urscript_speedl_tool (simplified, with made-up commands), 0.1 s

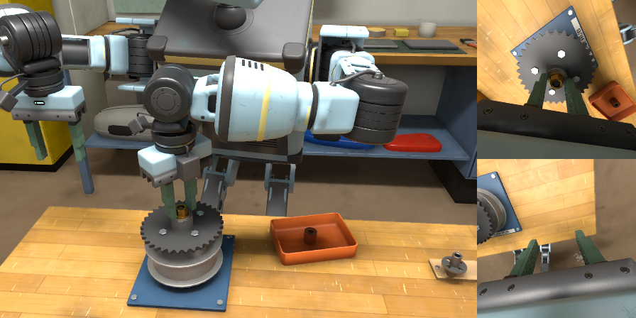R -325 351 641, 0 100 0, -100 0 7, 62. L -101 416 565, 0 100 1, 76 0 65, 30. Base. Camera 1344, 0 49 87, 100 0 0

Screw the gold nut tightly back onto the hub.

right: speedl(in_tool([0.000, 0.000, 0.000, 0.00, 0.00, 0.00]), a=5)
right: rq_move(112)
left: speedl(in_tool([-0.004, -0.003, 0.002, 0.00, 0.00, -1.98]), a=5)
left: rq_move(186)
set_base([0.000, 0.000, 0.00])
